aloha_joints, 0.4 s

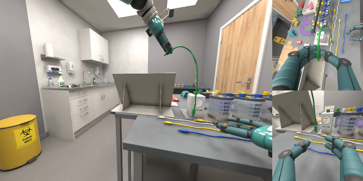R joints 91 66 -124 113 -43 -60 -126, 570 -210 78, 93 34 -16, 34 -94 0, 39, tips 0 -28 145, 12 27 147, -12 27 147. L joints 126 37 -104 50 -40 51 -150, 682 -20 367, 45 -54 -71, -88 -14 -45, 7, tips 0 15 144, 12 -9 146, -12 -10 146. Torso joints 476. Base. Camera 198 22 239, 96 24 -14, 24 -97 0
[2.206, 0.639, -1.809, 0.869, -0.696, 0.884, -2.614, 0.05, 0.000, 0.015, 0.144, 0.012, -0.009, 0.146, -0.012, -0.010, 0.146, 1.589, 1.147, -2.171, 1.979, -0.751, -1.045, -2.203, 0.31, 0.000, -0.028, 0.145, 0.012, 0.027, 0.147, -0.012, 0.027, 0.147, 0.476, 0.000, 0.000, 0.000]

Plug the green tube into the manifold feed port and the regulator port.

[2.210, 0.631, -1.800, 0.843, -0.694, 0.908, -2.618, 0.00, 0.000, -0.012, 0.130, 0.012, 0.011, 0.136, -0.012, 0.010, 0.136, 1.588, 1.148, -2.172, 1.975, -0.757, -1.037, -2.199, 0.31, 0.000, -0.028, 0.145, 0.012, 0.028, 0.147, -0.012, 0.028, 0.146, 0.476, 0.000, 0.000, 0.000]
